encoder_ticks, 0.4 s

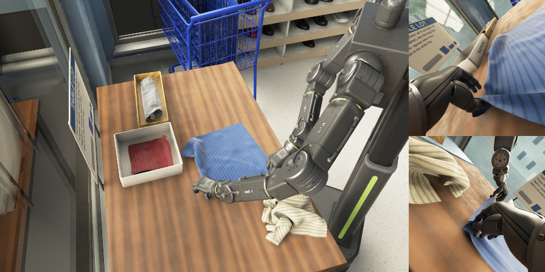R joints 26 -6 -98 81 -11 -52 56, 244 254 818, 10 14 -98, 56 81 18, 0, tips 15 48 102, 17 58 105, 5 34 103, -11 41 102, -23 43 92. L joints 24 69 -71 77 50 10 22, 463 438 818, 25 -7 -97, -93 25 -26, 23, tips 13 -21 104, 18 -57 105, 3 -57 105, -11 -57 102, -23 -59 92. Torso joints 841. Base. Camera 124 1065 1906, 31 -60 -74, -90 -43 -3
2341,1974,937,2973,1922,1458,2681,0,15,48,102,17,58,105,5,34,103,-11,41,102,-23,43,92,2325,2836,1237,2920,2621,2163,2301,23,13,-21,104,18,-57,105,3,-57,105,-11,-57,102,-23,-59,92,841,0,0,2048

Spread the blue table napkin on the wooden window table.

2341,1974,937,2973,1922,1458,2681,0,15,61,95,18,44,102,4,33,102,-11,41,102,-23,43,92,2338,2837,1219,2912,2610,2171,2317,23,13,-22,104,18,-56,105,4,-57,106,-11,-57,102,-23,-58,92,841,0,0,2048
